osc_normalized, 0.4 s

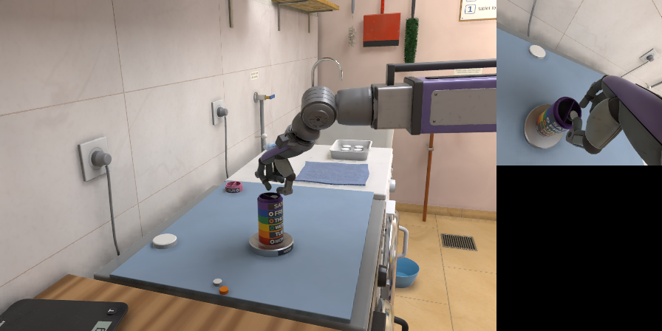R 631 221 987, 0 0 -100, 98 -22 0, 5, tips 17 30 104, 18 65 105, 7 35 83, -9 31 76, -18 32 67. Base. Camera 162 930 1307, 58 -76 -28, -80 -60 -4

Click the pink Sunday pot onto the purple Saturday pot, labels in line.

[0.003, 0.001, 0.137, 0.000, 0.000, 0.000, 0.88, 0.000, 0.000, 0.000, 0.000, 0.000, 0.000, 0.000, 0.006, 0.015, 0.000, 0.000, 0.000, -0.001, -0.001, 0.013, 0.000, 0.000, 0.000]
